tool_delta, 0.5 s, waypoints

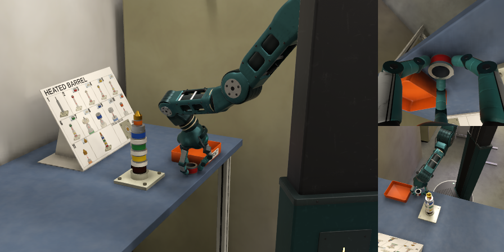R 9 630 1456, -4 98 21, -100 -5 1, 43, tips 0 -30 152, 26 15 152, -26 15 152. Base. Camera 652, 0 32 95, 100 0 0

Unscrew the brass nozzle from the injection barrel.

R493502467500500499514t500493500i506503500m494504500 B500500500
